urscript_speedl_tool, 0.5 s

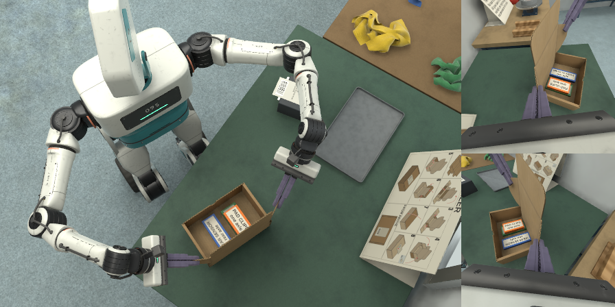R -122 1352 145, 67 73 8, 10 1 -99, 2. L 127 1352 316, -31 73 -60, -89 -1 45, 2. Base. Camera 2346, -1 94 33, 100 1 0

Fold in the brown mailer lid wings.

speedl(in_tool([-0.007, -0.082, 0.012, -0.88, -0.07, 0.88]), a=5) # right
rq_move(247) # right
speedl(in_tool([-0.007, 0.081, 0.012, 0.89, -0.06, -0.89]), a=5) # left
rq_move(247) # left
set_base([0.000, 0.000, 0.000])
